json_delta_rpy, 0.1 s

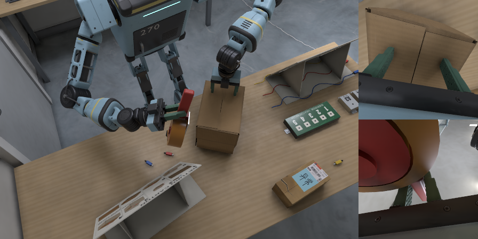R 585 -155 1142, 50 81 33, -82 56 -13, 22. L 485 96 960, -1 0 -100, 65 76 -1, 86. Base. Camera 1063 -390 1958, -47 22 -85, 49 87 -5

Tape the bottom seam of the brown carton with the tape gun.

{"right": {"position": {"x": 7.8, "y": 17.1, "z": 14.1}, "rotation": {"roll": 4.8, "pitch": -1.7, "yaw": -1.6}, "grip": 0.00}}
